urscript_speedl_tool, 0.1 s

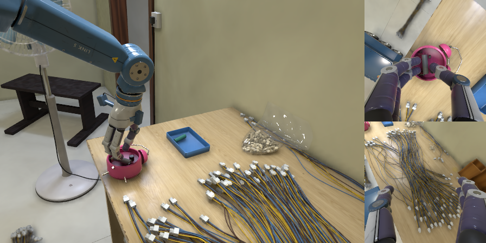R 340 194 -106, 14 67 72, 98 -17 -3, 126, tips 0 -75 146, 12 74 147, -12 74 147. L -140 387 537, -19 98 6, 47 4 88, 17, tips 0 18 146, 12 -17 147, -12 -16 147. Camera 458, 2 48 87, 100 -5 0

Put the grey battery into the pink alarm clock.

speedl(in_tool([0.000, 0.000, 0.000, 0.00, 0.00, 0.00]), a=5) # right
rq_move(0) # right
set_thumb([0.000, 0.000, 0.000]) # right
set_index([0.000, 0.000, 0.000]) # right
set_middle([0.000, 0.000, 0.000]) # right
speedl(in_tool([0.002, 0.008, 0.005, 0.02, -0.38, -0.31]), a=5) # left
rq_move(219) # left
set_thumb([0.000, 0.000, 0.000]) # left
set_index([0.000, 0.000, 0.000]) # left
set_middle([0.000, 0.000, 0.000]) # left
